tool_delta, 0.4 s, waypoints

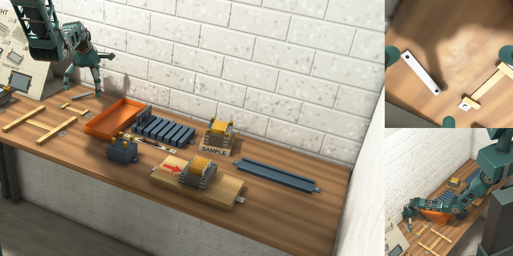R -325 730 1444, 0 100 0, -31 0 -95, 125, tips 0 -70 153, 61 35 152, -62 36 153. Base. Camera 794, 5 52 85, 100 -9 0

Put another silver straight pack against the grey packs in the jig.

R482499509499499495500t500500499i500500500m500500500 B500500500
